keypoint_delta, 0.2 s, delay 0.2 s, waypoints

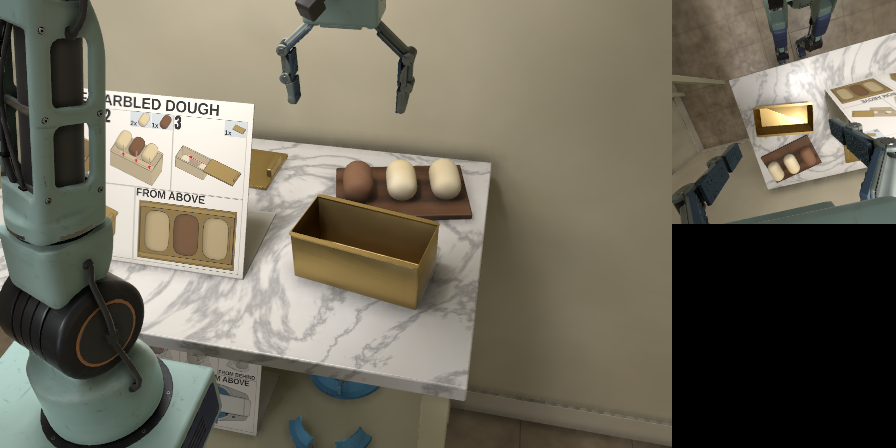R 0 448 810, 0 100 0, -97 0 23, 137. Base. Camera 1684, -2 63 78, 100 3 0

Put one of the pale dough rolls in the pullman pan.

R530560570447500513553500487 B500500500
